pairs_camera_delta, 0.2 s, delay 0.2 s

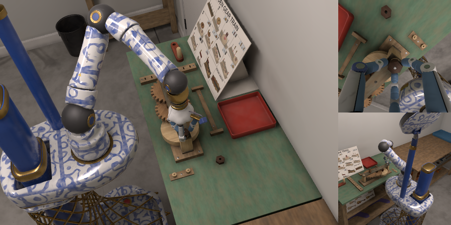R 53 68 1422, 13 64 75, -90 40 -19, 34, tips 0 -25 146, 22 13 146, -21 12 146. Base. Camera 2092, -13 -65 -75

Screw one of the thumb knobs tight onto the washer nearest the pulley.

position x=+0 y=+1 z=-1 rotation rx=+0.0 ry=-0.1 rz=-0.1 grip=+6 thumb thumb_x=+0 thumb_y=-3 thumb_z=+1 index index_x=+2 index_y=+1 index_z=+0 middle middle_x=-3 middle_y=+2 middle_z=+0
